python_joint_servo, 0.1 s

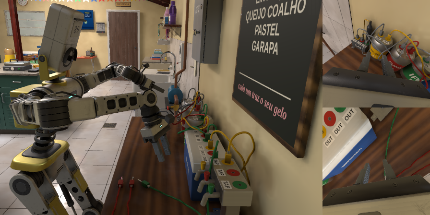R joints 107 44 -103 91 -94 78 -108, 553 -232 146, 34 -6 -94, -39 -92 -8, 38. L joints 113 68 -99 132 44 -95 89, 474 328 254, 77 42 -48, 49 -87 1, 32. Torso joints 406. Base. Camera 619 -1019 553, -10 95 -28, 99 11 2
right.servo_j([1.871, 0.763, -1.797, 1.596, -1.649, 1.360, -1.885])
right.gripper.move(0.038)
left.servo_j([1.977, 1.181, -1.721, 2.304, 0.760, -1.650, 1.552])
left.gripper.move(0.032)
torso.move(0.406)
base.move(0.000, 0.000, 0.000)

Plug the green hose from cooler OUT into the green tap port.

right.servo_j([1.866, 0.790, -1.805, 1.612, -1.513, 1.411, -1.857])
